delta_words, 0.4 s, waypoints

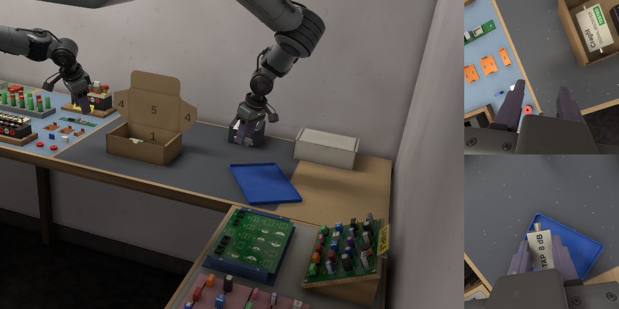R 92 613 1447, -17 97 14, 62 0 78, 29. L -445 575 1522, 12 93 36, 61 21 -76, 45. Base. Camera 736, 4 42 91, 100 -9 0

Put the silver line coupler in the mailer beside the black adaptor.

R left 70 up 1 away 5 cw 41 close 29 L right 0 tipright 1 B500500500
